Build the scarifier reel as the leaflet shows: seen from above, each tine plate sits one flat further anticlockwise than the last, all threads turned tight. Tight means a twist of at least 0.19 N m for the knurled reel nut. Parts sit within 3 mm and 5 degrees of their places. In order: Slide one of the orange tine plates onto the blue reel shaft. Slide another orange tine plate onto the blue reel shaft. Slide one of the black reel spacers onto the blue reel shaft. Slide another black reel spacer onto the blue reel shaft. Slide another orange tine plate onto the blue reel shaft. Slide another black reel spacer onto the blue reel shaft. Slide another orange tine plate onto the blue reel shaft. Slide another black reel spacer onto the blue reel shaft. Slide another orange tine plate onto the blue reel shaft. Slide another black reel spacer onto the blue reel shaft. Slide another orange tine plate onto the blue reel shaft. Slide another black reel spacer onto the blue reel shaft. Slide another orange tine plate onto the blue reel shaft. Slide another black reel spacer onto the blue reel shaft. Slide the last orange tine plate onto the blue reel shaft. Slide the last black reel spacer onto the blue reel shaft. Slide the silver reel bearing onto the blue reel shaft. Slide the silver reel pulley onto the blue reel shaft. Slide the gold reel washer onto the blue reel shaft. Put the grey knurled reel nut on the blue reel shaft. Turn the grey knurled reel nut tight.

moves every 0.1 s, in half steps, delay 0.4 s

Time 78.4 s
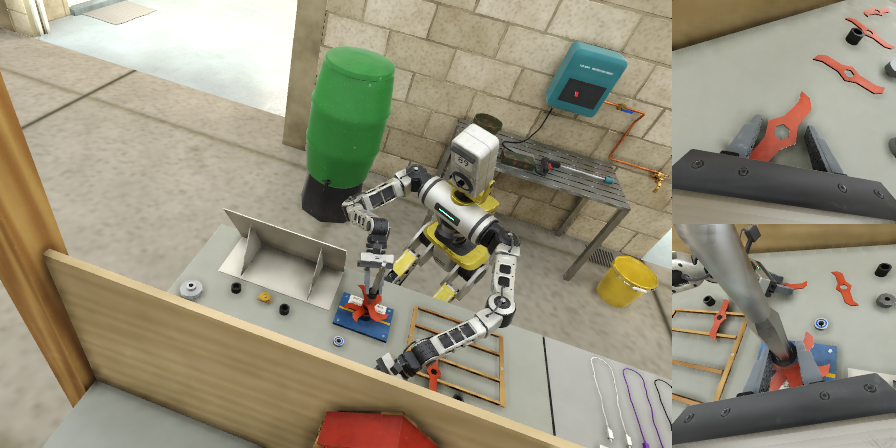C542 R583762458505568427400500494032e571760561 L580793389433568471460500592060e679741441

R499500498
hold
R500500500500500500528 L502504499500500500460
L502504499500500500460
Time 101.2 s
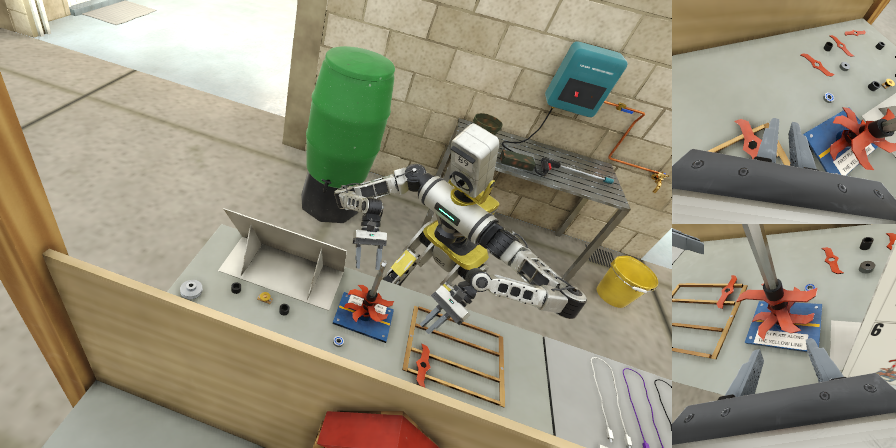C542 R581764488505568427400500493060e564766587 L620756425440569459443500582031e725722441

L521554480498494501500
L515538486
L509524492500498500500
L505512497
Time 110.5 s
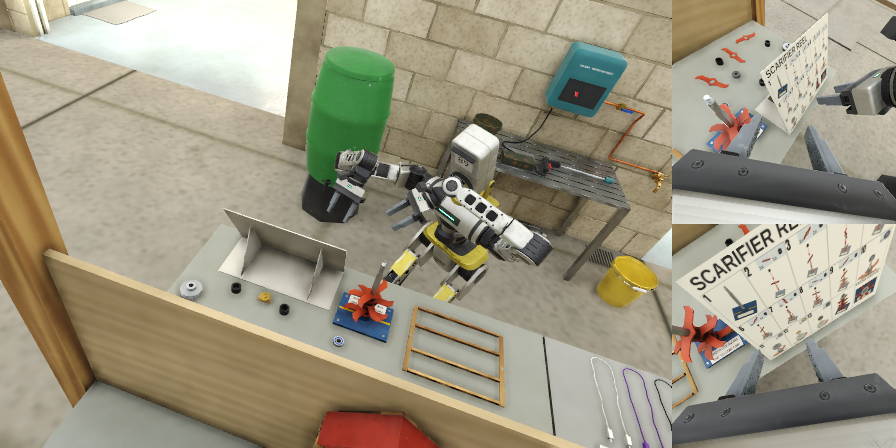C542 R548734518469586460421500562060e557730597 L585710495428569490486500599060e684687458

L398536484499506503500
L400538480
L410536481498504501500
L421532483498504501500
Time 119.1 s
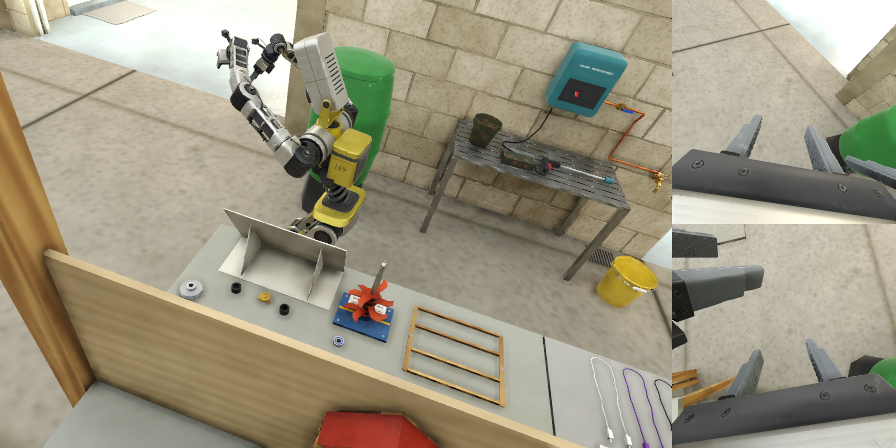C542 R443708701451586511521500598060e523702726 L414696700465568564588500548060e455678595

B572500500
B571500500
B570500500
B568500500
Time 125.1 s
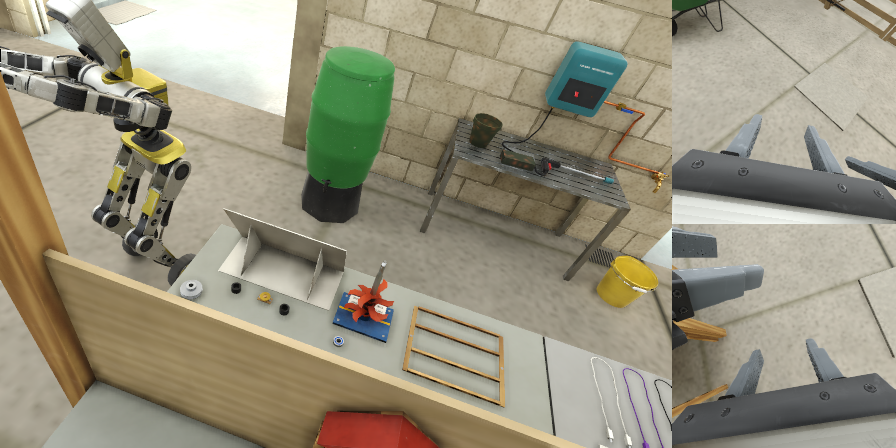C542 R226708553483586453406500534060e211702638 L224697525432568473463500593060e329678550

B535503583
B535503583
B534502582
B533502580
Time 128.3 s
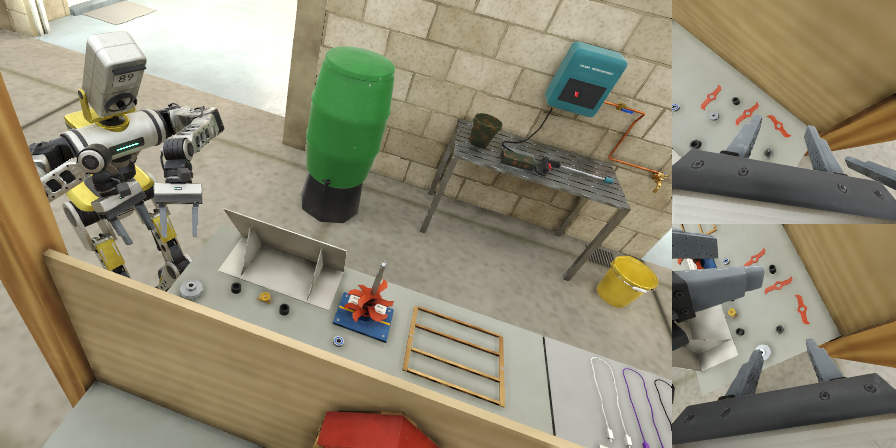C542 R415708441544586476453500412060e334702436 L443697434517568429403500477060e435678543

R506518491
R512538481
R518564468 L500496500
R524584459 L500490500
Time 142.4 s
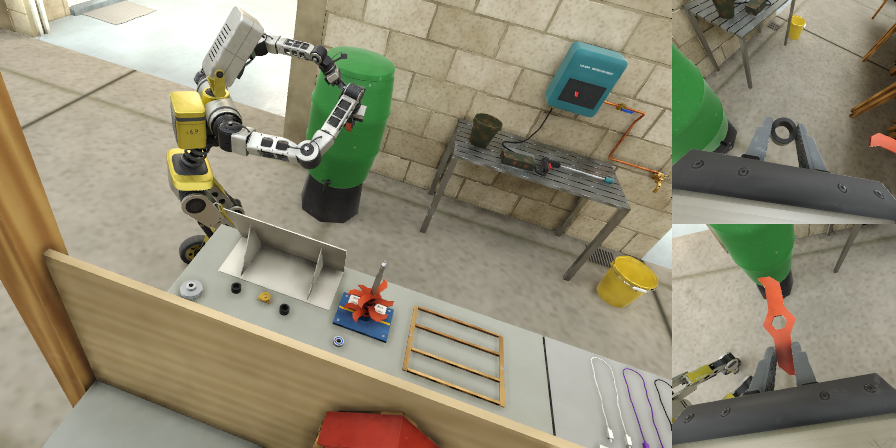C542 R561711635511587549598500478023e518705561 L562706702573568499499500400033e450677729

B571496439
B570496440
L499500498 B569496441
B567496442
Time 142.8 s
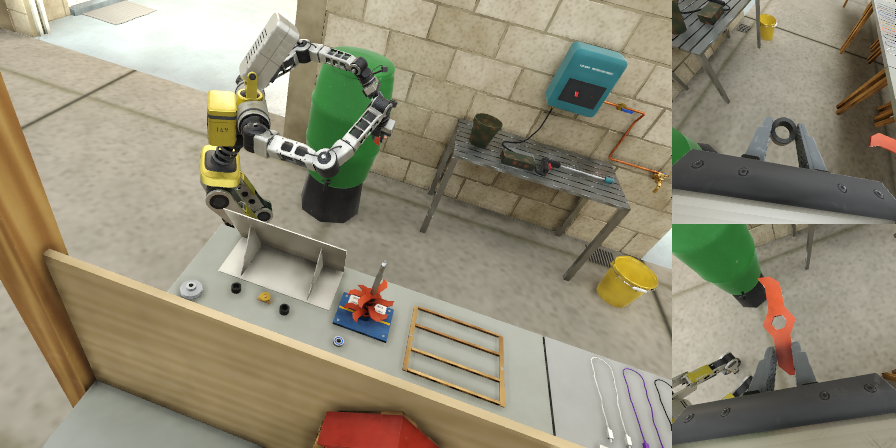C542 R591711616520587546591500460023e534705552 L605706682571568485480500402033e500677730

B565496444
B563497447
B560498449
B556498451
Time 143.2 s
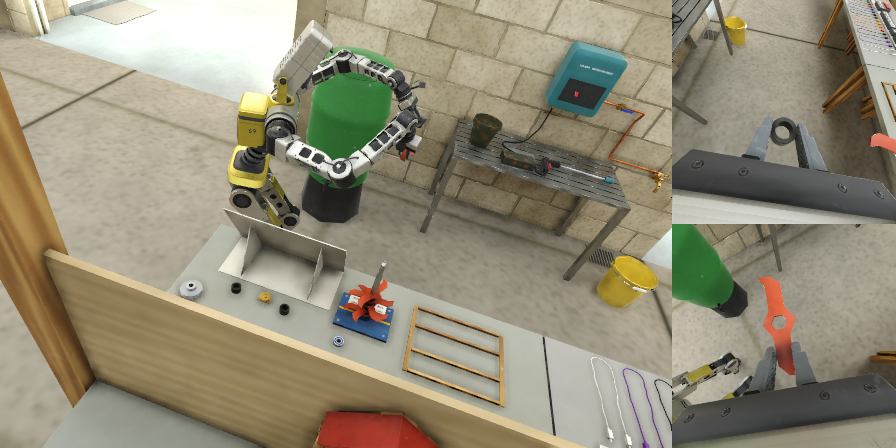C542 R615711593528587541582500443023e548705540 L642706655567568472462500408033e547677722

L498498501 B553497454
B550498457
B547498461
R499498503 B543499464
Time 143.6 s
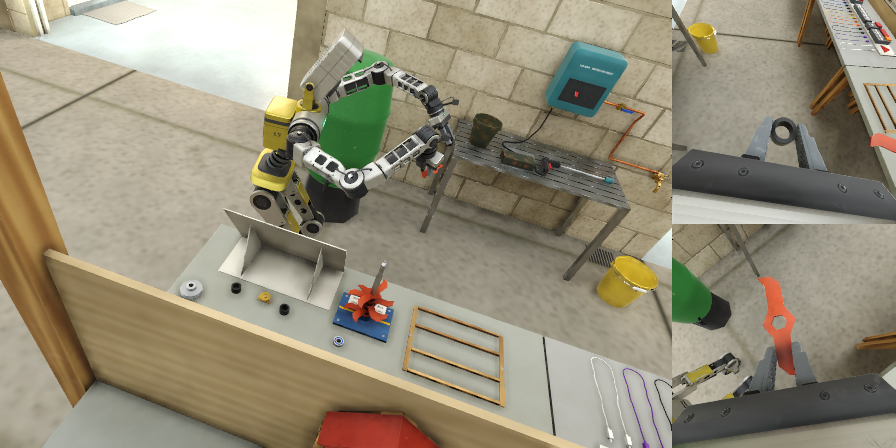C542 R633711569535587536572500431023e558705528 L669706626562569461447500415033e588677707

B538499467
B534499470
B530499475
B525500479
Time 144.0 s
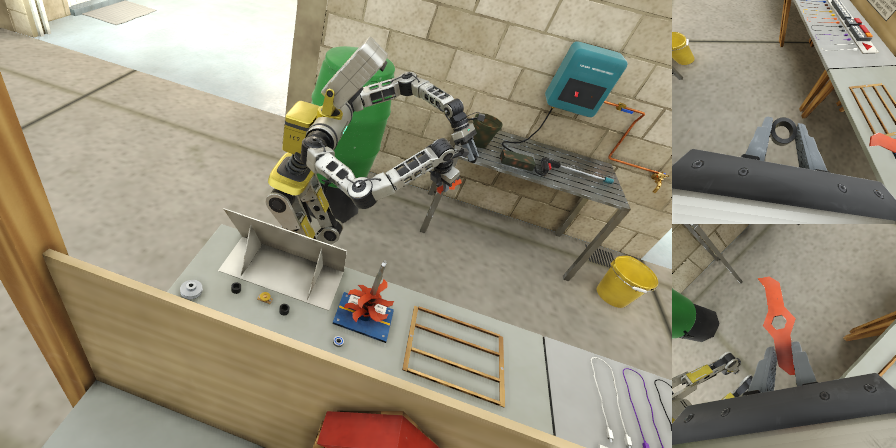C542 R644711548539587531562500422023e565705517 L688706600556568454437500423033e619677690

L499500503 B520500482
R499498503 B516500486
L499498503 B511500491
B506500495
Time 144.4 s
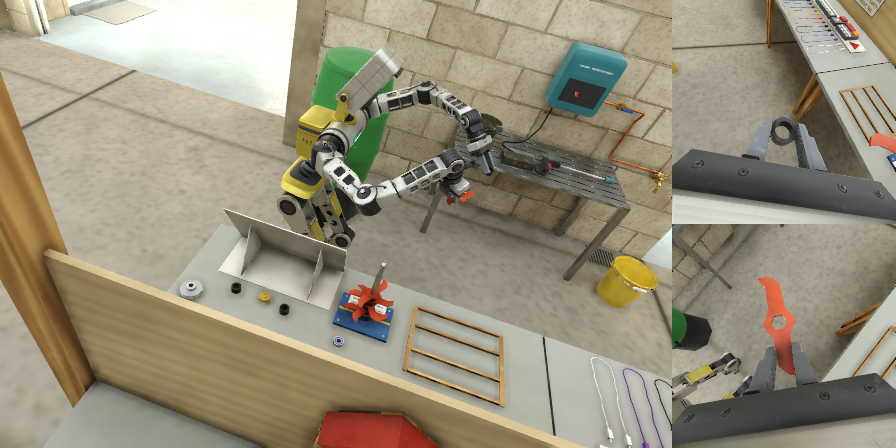C542 R650711534541587528555500417023e569705509 L698706581552568449430500428033e638677676

B502500497
B501500493
B501500485
B501500475
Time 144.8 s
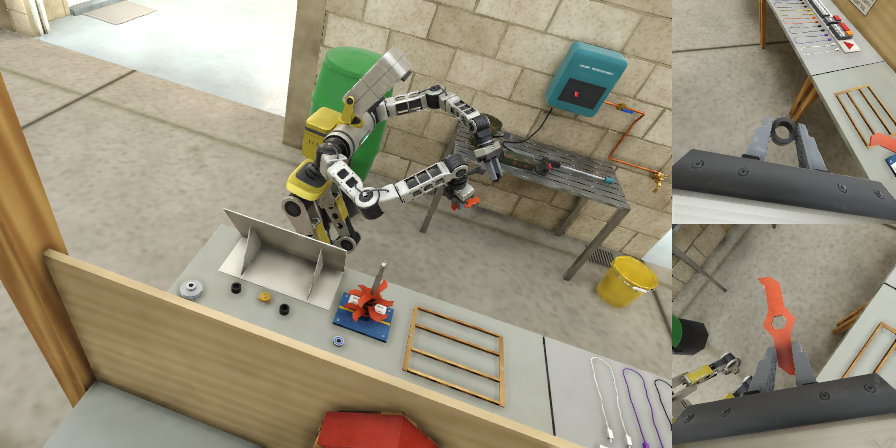C542 R653711527542587526552500415023e570705505 L702706573550569447427500431033e647677669

R499500498 L498500497 B502500466
L498500497 B503500457
R499500498 B503500450
R499500498 B504500443
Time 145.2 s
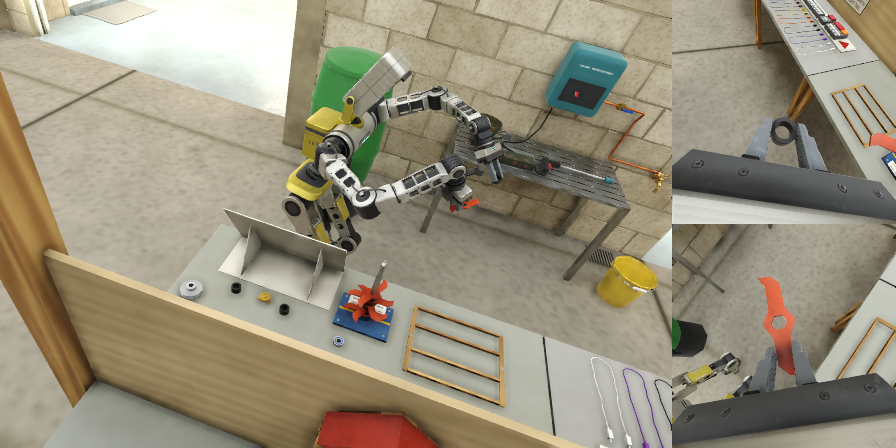C542 R650711524543587525549500413023e568705504 L700706568548568445425500434033e649677667

B504499437
R499500498 L499500498 B504499432
R499500498500502500500 B504500428
B505500424
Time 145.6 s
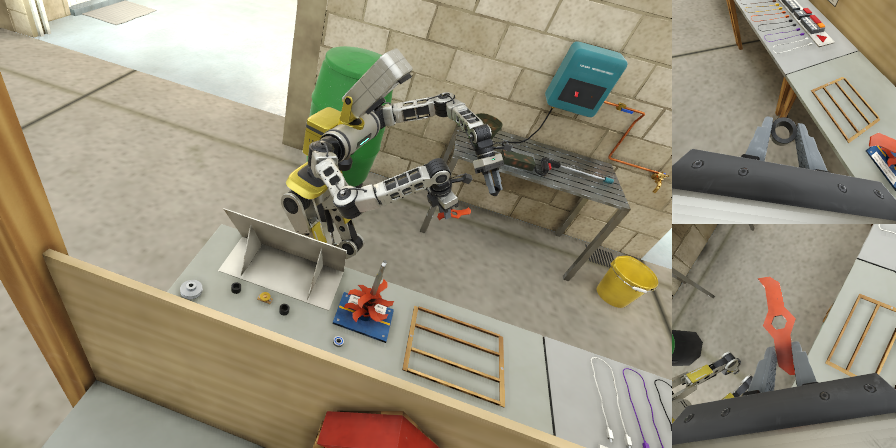C542 R635711510546587518537500407023e553705502 L692706547540568439417500445033e654677653

B505500422
L499500498 B505500421
B504500421
R498498501 B504499422
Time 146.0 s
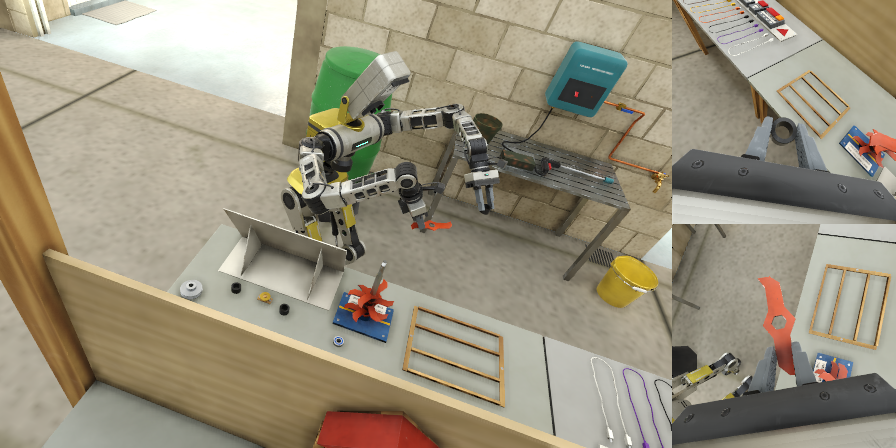C542 R610711493549587508515500401023e529705502 L673706516526568432407500464033e658677629

B505499424
B505500427
B504500431
B504500436
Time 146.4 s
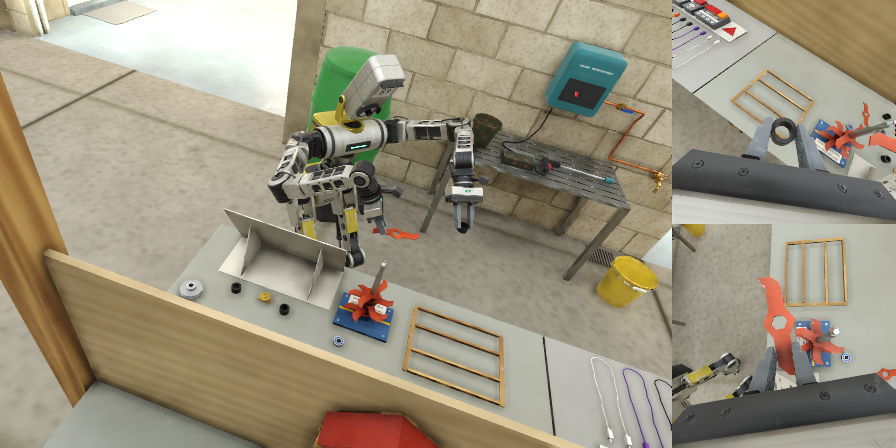C542 R577711481550587495490500400023e501705510 L644706488509568428401500488033e657677601

L501498502 B503500443
R502500499 B503500450
R503500501 B503500457
B502500465
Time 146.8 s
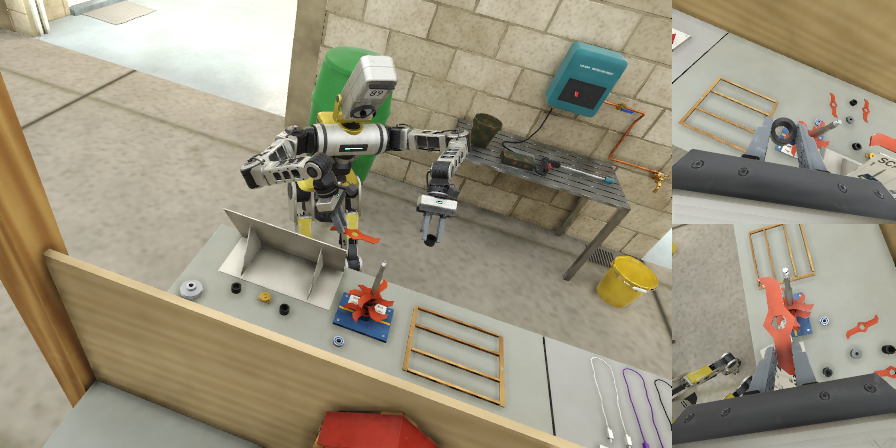C542 R546711477547587484469500405023e477705522 L613706469493568427400500510033e650677575

B501500474
R503498501 L503500501 B501500483
R504498500500498500500 L506500501 B501500491
hold
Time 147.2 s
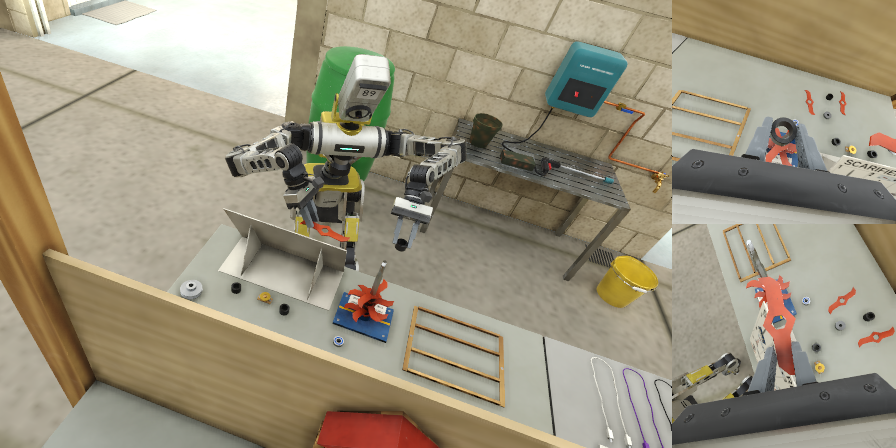C542 R525711478545587478455500411023e463705534 L590706461482568429403500525033e642677559

hold
hold
hold
L500512500
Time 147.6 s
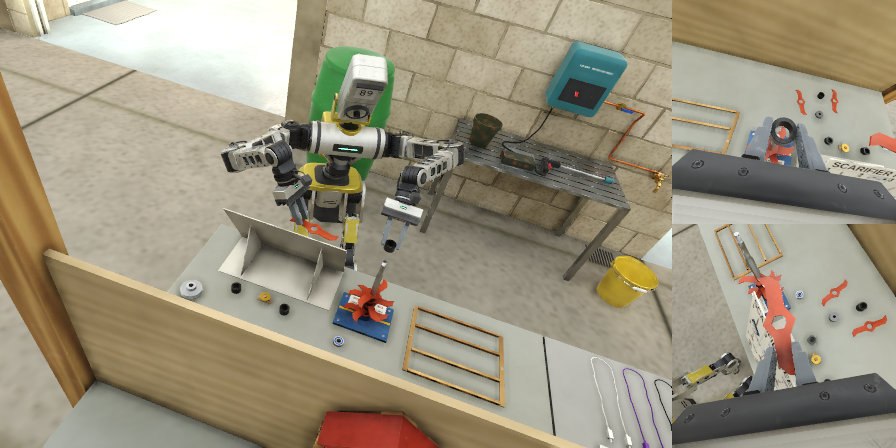C542 R519711479544587476452500413023e458704539 L583706459479568430404500529033e639677553

L501526502
L503540501
L503546501
L503540501500498500500
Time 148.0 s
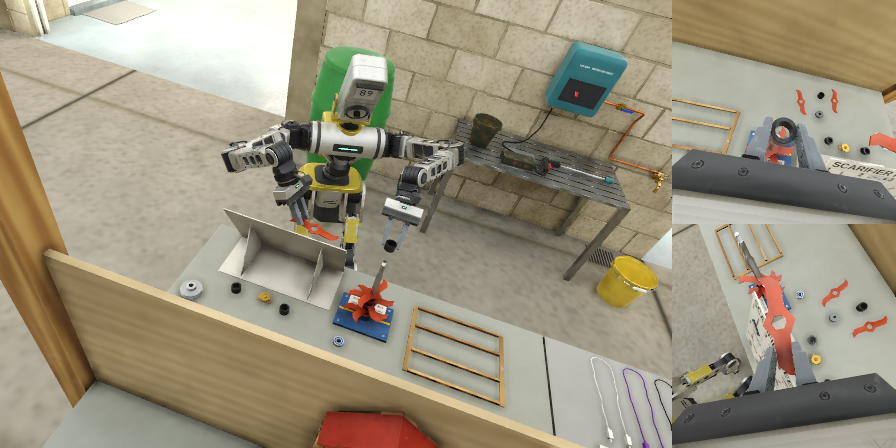C542 R519711479544587476452500412023e459704539 L583706459479568430404500529033e639677553

L501526502
L500512500
hold
hold
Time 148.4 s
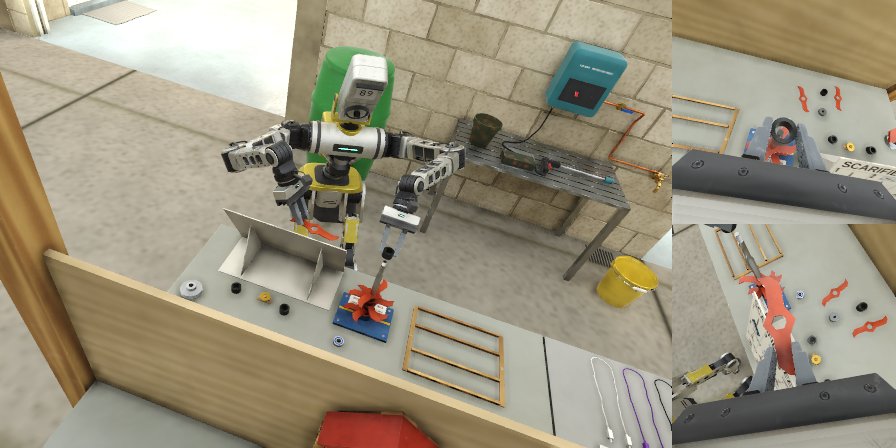C542 R519711479544587476452500412023e459704539 L584715459479568430404500529033e641680553

hold
L499512494
L497530488
L496556490
L499572498
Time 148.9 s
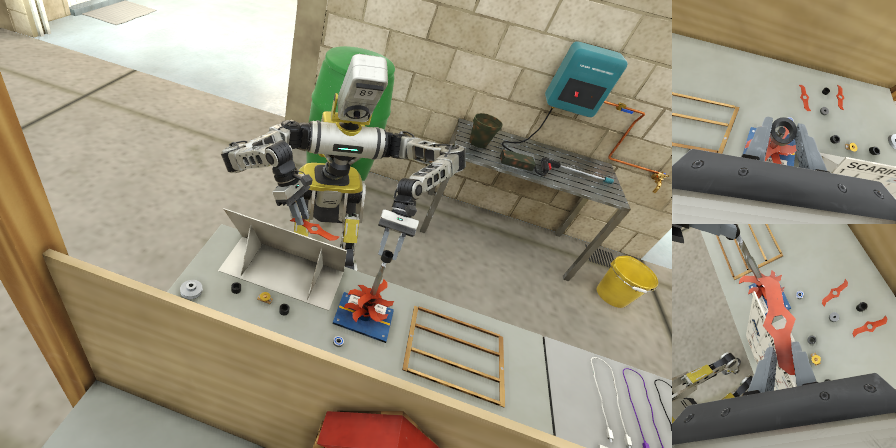C542 R519711479544587476452500412023e459704539 L584717459479568430404500528033e641681553

L501574502
L500570500e502524492
L500578500e499526491
L500588500e498532489
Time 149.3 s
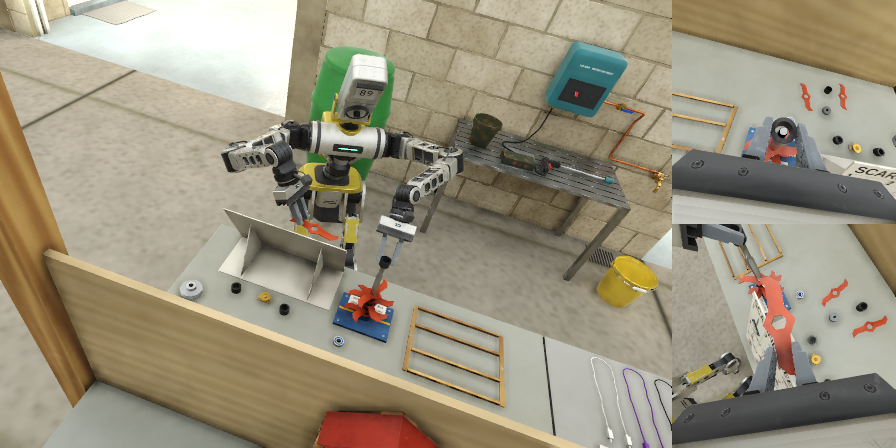C542 R519711479544587476452500412023e459704539 L583724457479568430404500528033e641684551

L500580500
L500564500
L501544502
L500526500
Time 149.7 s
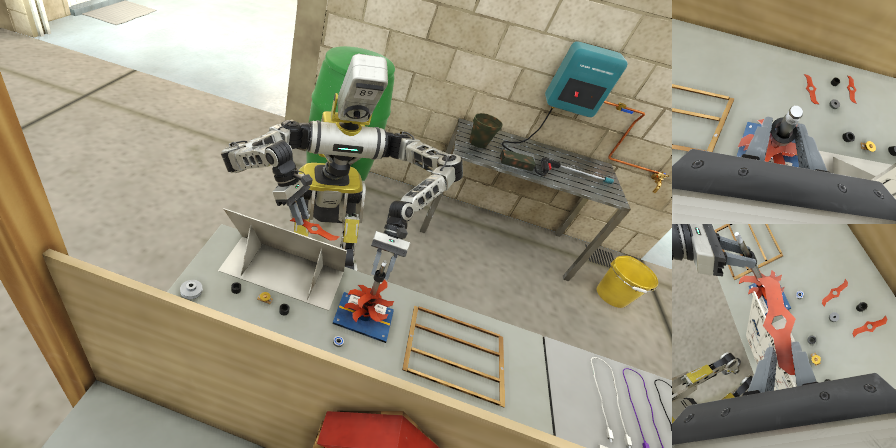C542 R519711479544587476452500412023e459704539 L583741457479568430404500528033e641690549

L500510500
hold
hold
L500500500500500500528
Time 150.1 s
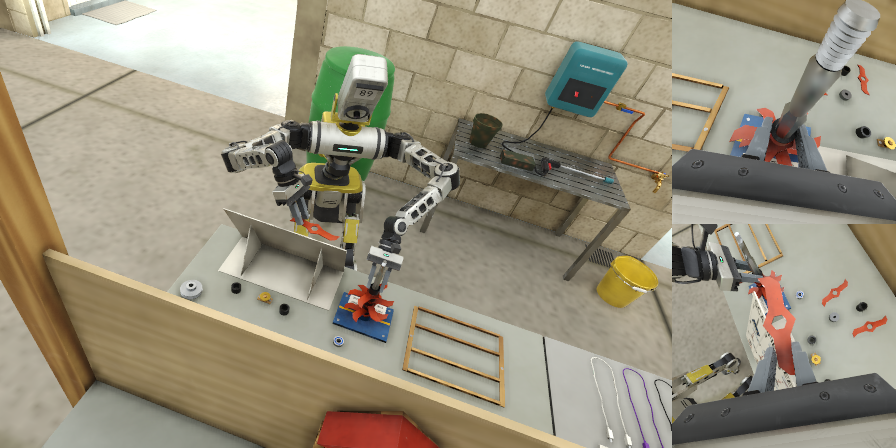C542 R519711479544587476452500412023e459704539 L583755457479568430404500528032e641697547

hold
hold
hold
hold
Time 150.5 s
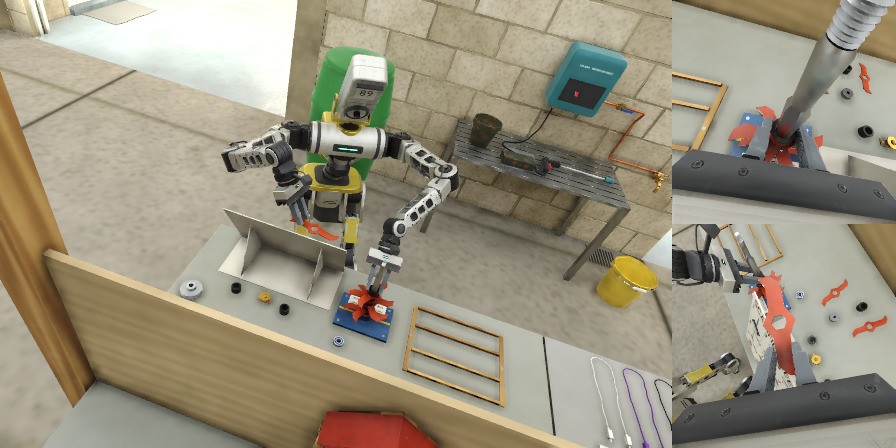C542 R519711479544587476452500412023e459704539 L583757457479568430404500528032e641697547

hold
R515500498500506500500 L507494519
R536502497500514500500 L512488542
R562502494500522500500 L521484567
R579504490499528498500 L528488586e562480546
R588504490499532498500 L533514590500502500500e563496548
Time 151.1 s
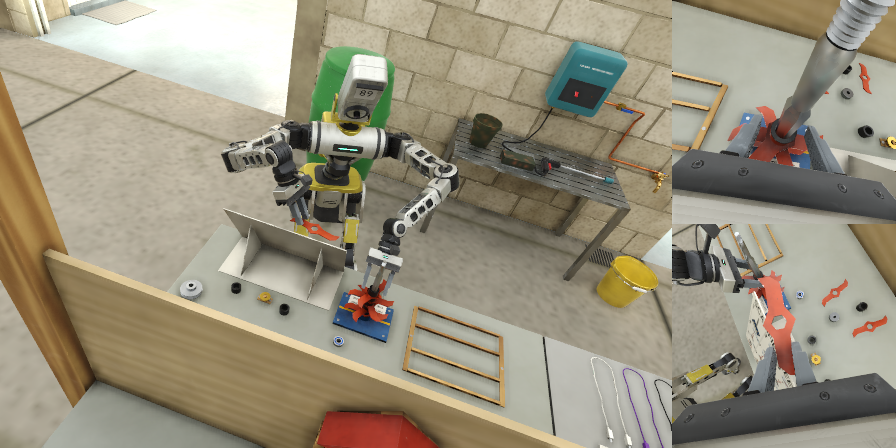C542 R519711479544587476452500412023e459704539 L583757457479568430404500528060e641697547

R590504489500534500500 L532546581500504500500e556522540
R591506487500536500500 L528574560500506500500e544544529
R591506487499536498500 L524584539e530552517
R591506487497534499500 L517570523503504501500
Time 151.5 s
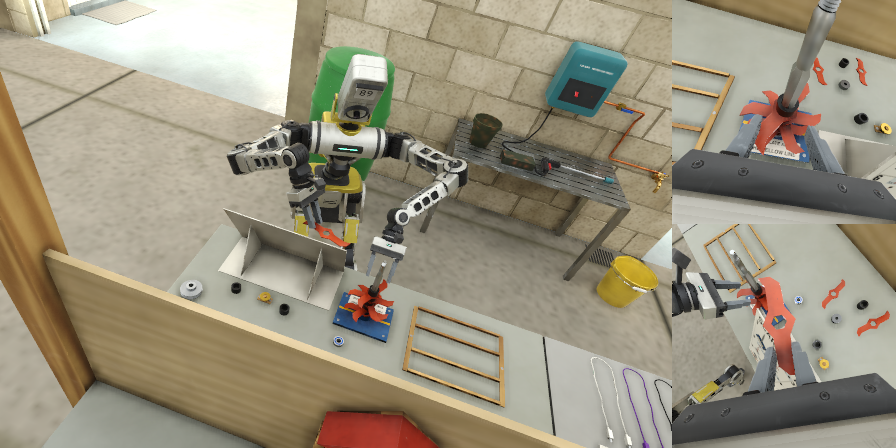C542 R531712477539587470438500421023e465703535 L588754471479568430404500528060e651694554

R590506489500534500500 L510550512
R591504490500534500500 L507528507500502500500
R588506490499534498500 L502510503
R579510490497530499500
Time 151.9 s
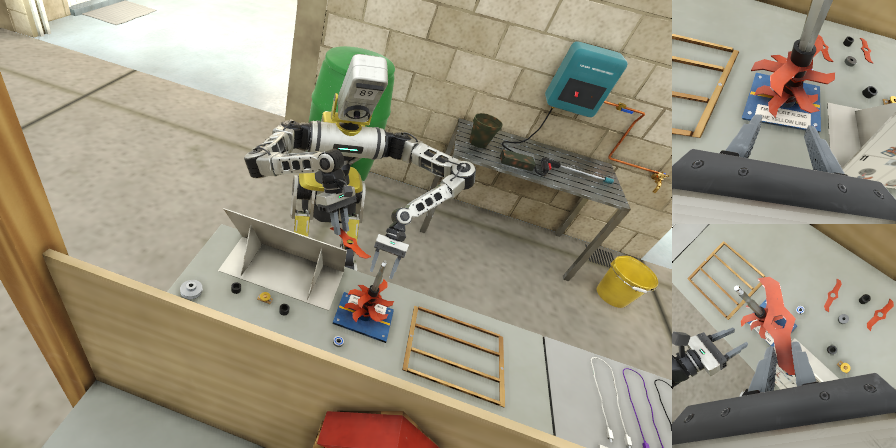C542 R551713474530587460420500441023e481699530 L594768485477568430405500531060e661702560

R565516490498524501500
R540520492499514498500 L500500500
R516522492
R501514494
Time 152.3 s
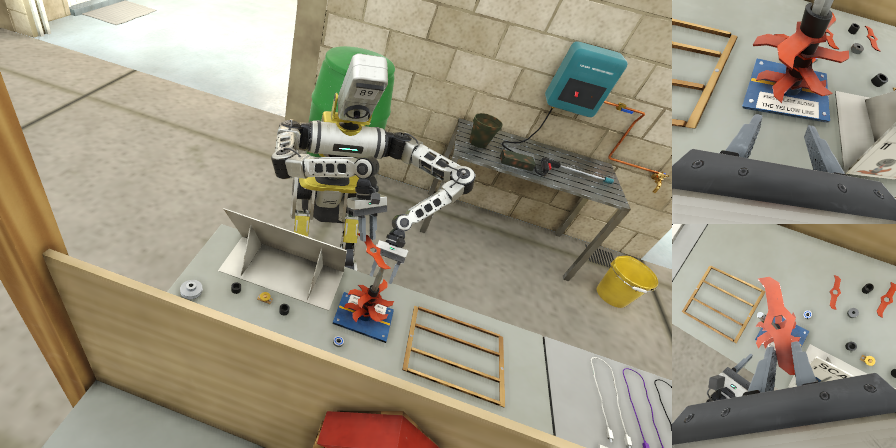C542 R571714472518587454407500464023e503695529 L596775487476568431406500533060e663707561

R500504500500500500500
hold
R500500500
hold
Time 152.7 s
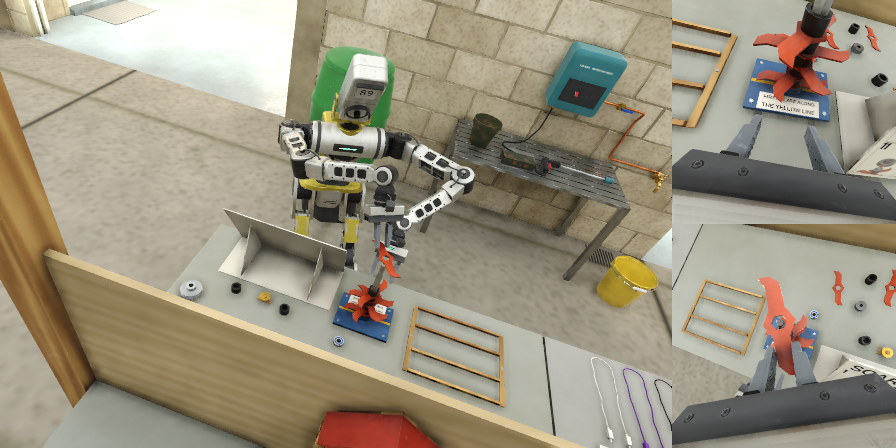C542 R581719469513586451403500475023e515695530 L596775487476568431406500533060e663707561

hold
R500518500500502500500
R501538497
R501556497
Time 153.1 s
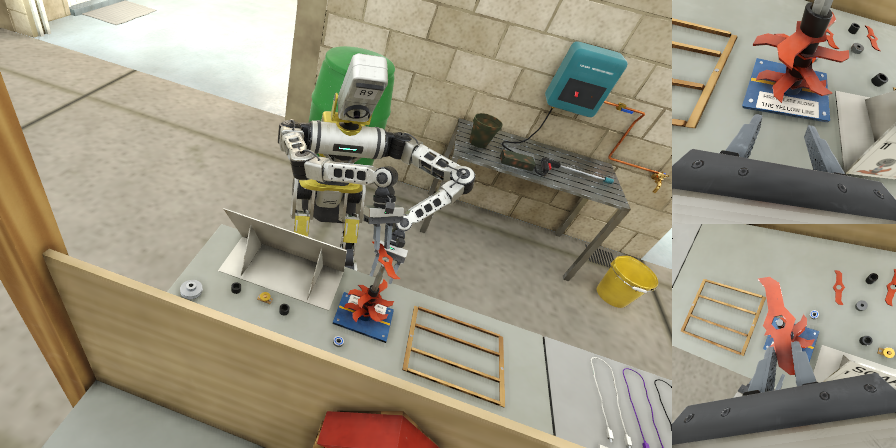C542 R581719469513586451403500475023e515695530 L596775487476568431406500533060e663707561

R499562498
R500558500
R500550500
R500554500
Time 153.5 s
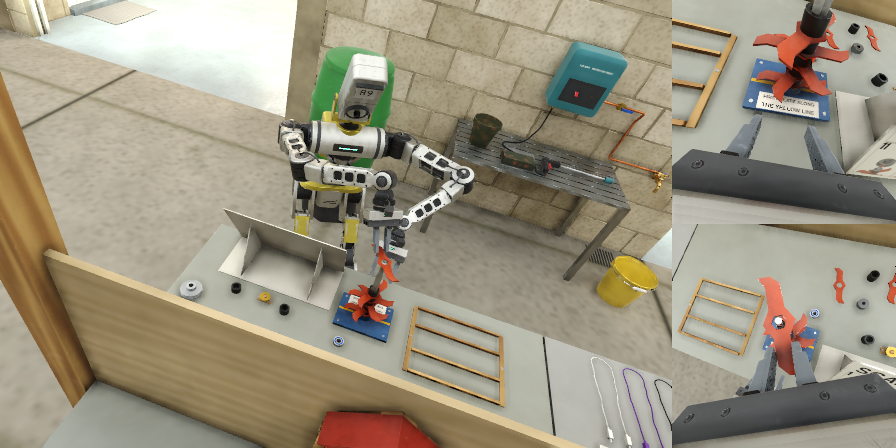C542 R581724469512587451403500476023e514697530 L596775487476568431406500533060e663707561

R500560500
R500564500
R500562500
R500546500
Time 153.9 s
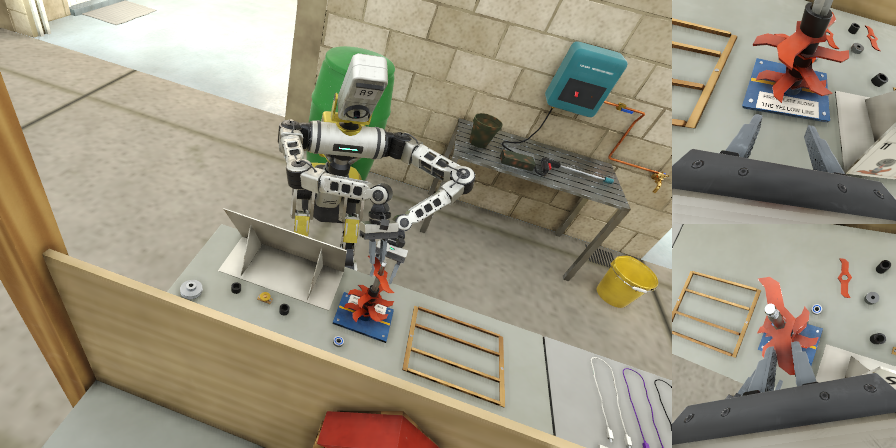C542 R581736469512587451403500476023e512704528 L596775487476568431406500533060e663707561

R500528500
R500512500
hold
hold
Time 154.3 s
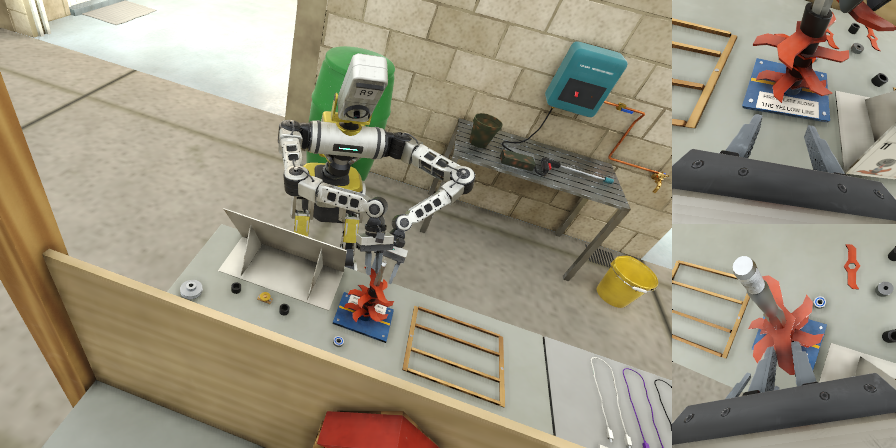C542 R581750469512587451403500476023e510711528 L596775487476568431406500533060e663707561

R500500500500502500538
hold
hold
hold
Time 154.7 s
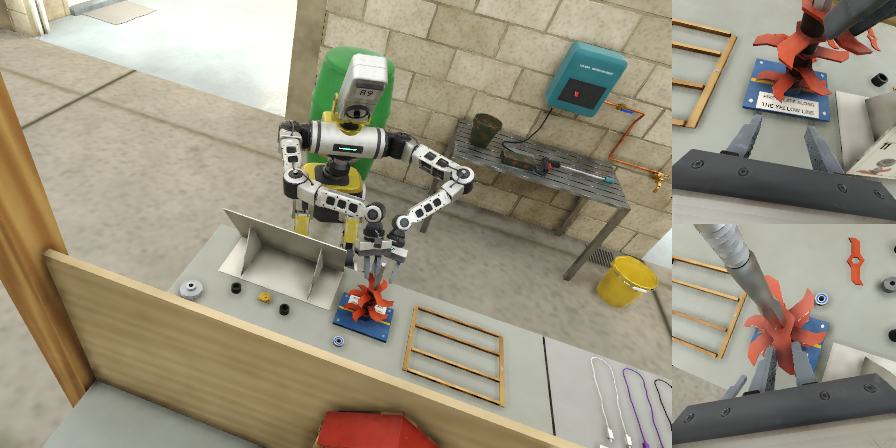C542 R581754469512587451403500476023e510713528 L596775487476568431406500533060e663707561

hold
hold
hold
hold
